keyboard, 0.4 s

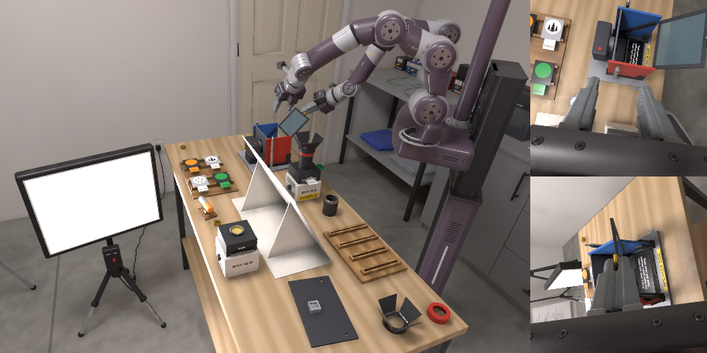R 198 586 1504, -75 58 32, 66 70 27, 3. L 83 490 1286, -22 82 52, 93 0 38, 46. Base. Camera 810, 2 53 85, 100 -4 0

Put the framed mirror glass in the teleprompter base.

R> a19 f21 s8 e1 x3
